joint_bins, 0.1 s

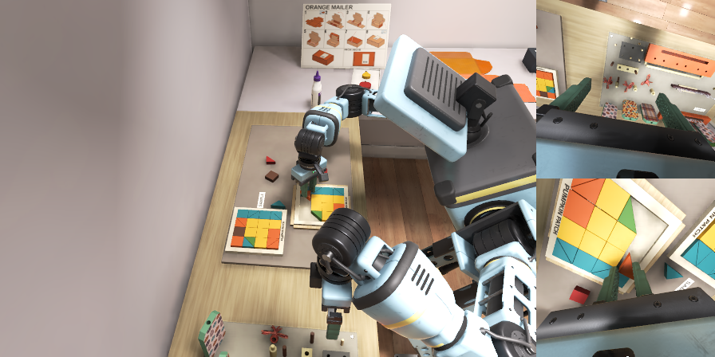R joints 110 27 -78 99 82 -98 116, 508 -97 870, 0 1 -100, 71 70 1, 24. L joints 161 66 -100 93 108 -116 30, 451 435 1124, 0 0 -100, 0 100 0, 110. Torso joints 358. Base. Camera 502 810 1831, 11 -70 -70, -99 -11 -4

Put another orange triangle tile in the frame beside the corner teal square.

127 129 128 129 127 129 128 35 128 128 128 128 128 128 128 255 128 128 128 128
